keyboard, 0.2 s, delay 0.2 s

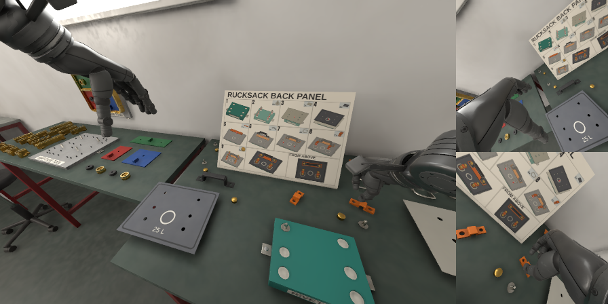R 326 334 270, 9 99 4, 23 -7 97, 11, tips 15 29 125, 15 66 125, 6 44 74, -9 40 66, -21 39 59. L -213 112 308, 0 100 0, -31 0 -95, 96, tips 15 12 123, 21 -106 124, 4 -106 125, -13 -107 122, -28 -104 102. Base. Head 18 23. Camera 1251, -4 57 82, 100 6 0

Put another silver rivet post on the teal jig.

R> d2 f4 s9 e1 j1
